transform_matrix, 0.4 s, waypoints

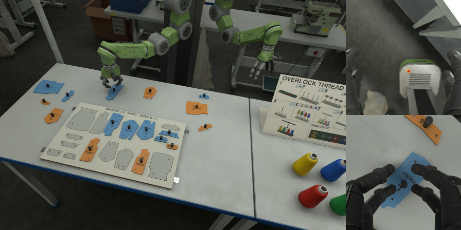R 80 -607 53, -27 3 -96, 11 99 0, 24, tips 18 -20 147, 18 20 147, -18 20 146, -18 -20 146. L 467 194 85, 18 0 -98, 0 -100 0, 126, tips 18 74 147, 18 -74 147, -18 -74 147, -18 74 147. Base. Camera 1004 -854 826, -53 40 -75, 55 84 6
right matrix: -0.956 0.113 -0.271 0.080 0.109 0.994 0.029 -0.607 0.272 -0.001 -0.962 0.053; gripper: 0.024; thumb: 0.018 -0.020 0.147; index: 0.018 0.020 0.147; middle: -0.018 0.020 0.146; ring: -0.018 -0.020 0.146
left matrix: 0.984 -0.004 0.176 0.467 -0.003 -1.000 -0.003 0.194 0.176 0.003 -0.984 0.085; gripper: 0.126; thumb: 0.018 0.074 0.147; index: 0.018 -0.074 0.147; middle: -0.018 -0.074 0.147; ring: -0.018 0.074 0.147
base: 0.000 0.000 0.000

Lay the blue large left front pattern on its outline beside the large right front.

right matrix: -0.956 0.113 -0.271 0.080 0.109 0.994 0.030 -0.606 0.272 0.000 -0.962 0.032; gripper: 0.023; thumb: 0.018 -0.018 0.147; index: 0.018 0.018 0.146; middle: -0.018 0.019 0.146; ring: -0.018 -0.019 0.146
left matrix: 0.984 -0.004 0.176 0.467 -0.003 -1.000 -0.005 0.195 0.177 0.004 -0.984 0.085
